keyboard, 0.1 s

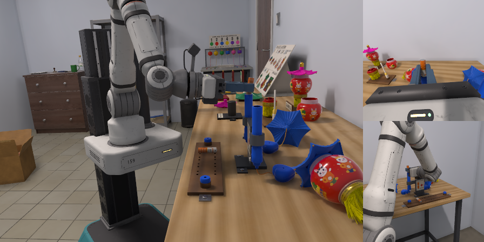R 162 107 712, 99 11 7, 7 0 -100, 13. Base. Camera 287, -2 25 97, 100 6 0

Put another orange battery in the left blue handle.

> a1 f2 l2 x13
